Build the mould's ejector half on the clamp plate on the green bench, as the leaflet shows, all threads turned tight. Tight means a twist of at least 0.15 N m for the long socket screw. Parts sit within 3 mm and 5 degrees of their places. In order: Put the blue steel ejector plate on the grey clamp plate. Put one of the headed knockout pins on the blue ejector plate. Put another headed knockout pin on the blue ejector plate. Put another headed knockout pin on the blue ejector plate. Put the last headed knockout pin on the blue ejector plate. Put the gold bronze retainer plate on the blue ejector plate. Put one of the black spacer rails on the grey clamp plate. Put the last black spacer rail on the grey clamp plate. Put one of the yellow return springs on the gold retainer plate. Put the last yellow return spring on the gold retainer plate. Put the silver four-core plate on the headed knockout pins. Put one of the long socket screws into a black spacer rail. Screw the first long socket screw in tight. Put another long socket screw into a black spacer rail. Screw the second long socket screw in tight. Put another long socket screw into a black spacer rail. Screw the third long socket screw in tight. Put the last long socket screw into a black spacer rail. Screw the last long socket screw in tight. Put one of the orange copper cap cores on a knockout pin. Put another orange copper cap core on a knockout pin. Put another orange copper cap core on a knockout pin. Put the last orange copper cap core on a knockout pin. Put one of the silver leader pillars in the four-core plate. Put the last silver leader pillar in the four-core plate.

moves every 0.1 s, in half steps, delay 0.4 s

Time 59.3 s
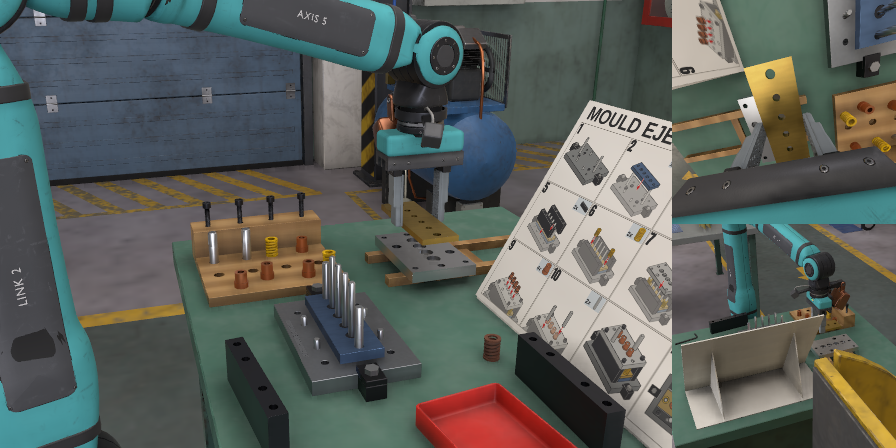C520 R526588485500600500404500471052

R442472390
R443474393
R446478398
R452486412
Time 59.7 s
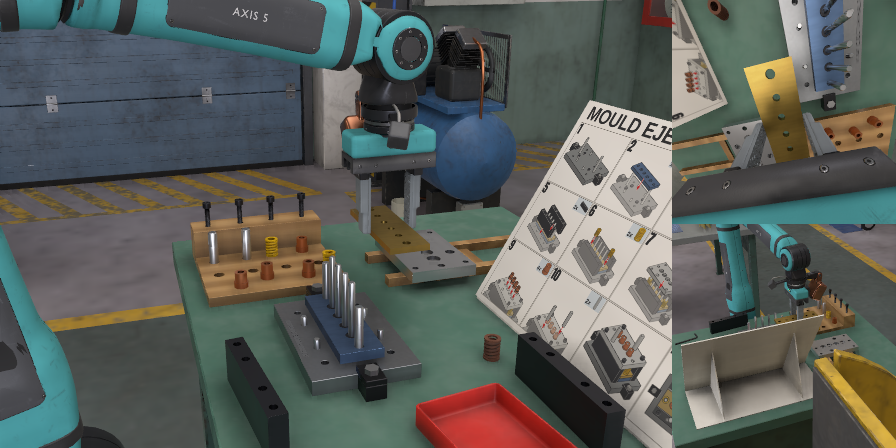C520 R516585469500600501404500471052

R461498429
R476508457
R488514478
R496510493
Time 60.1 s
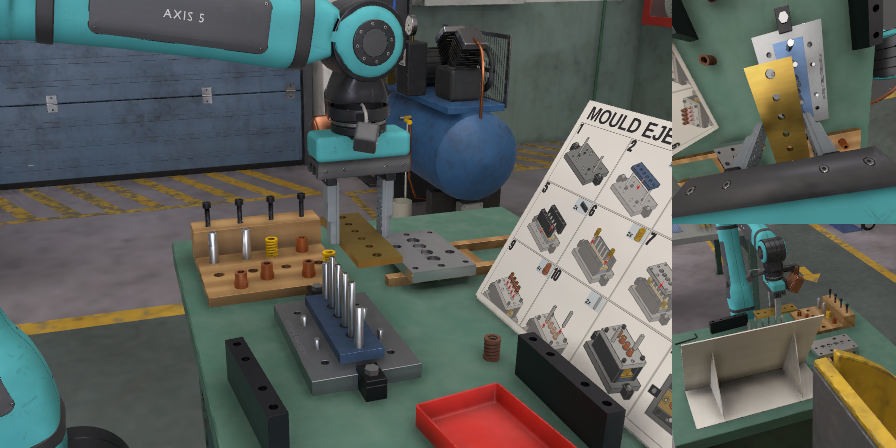C520 R505581450500600501404500471052

hold
hold
hold
hold
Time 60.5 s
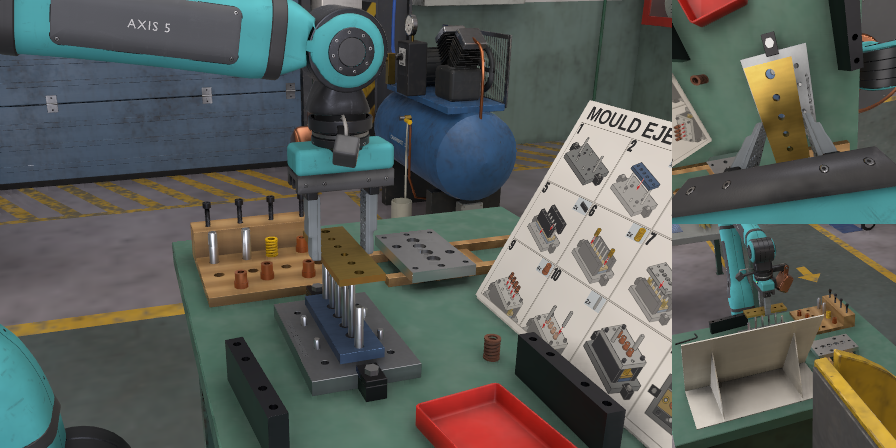C520 R500582441500600500404500471052

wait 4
R499496502
hold
hold
R498496499
hold
hold
R498496499
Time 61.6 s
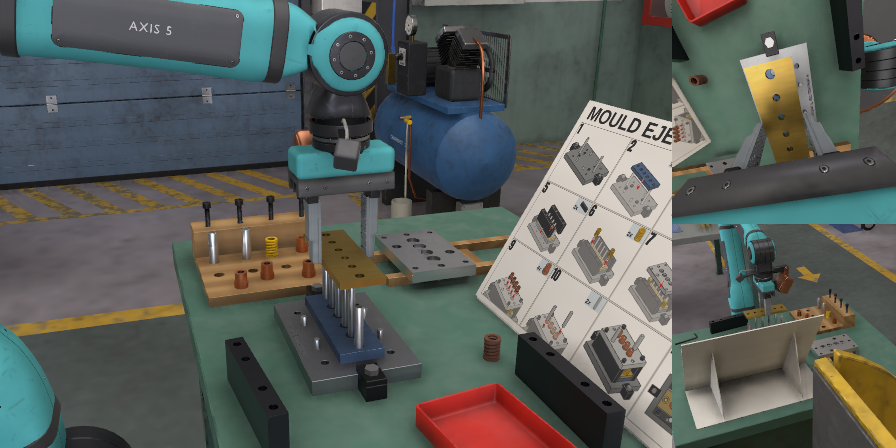C520 R500583441500600500404500471052

R496500499
R496504499
R498506499
R498508499
R498510499
R498510499
R498508499
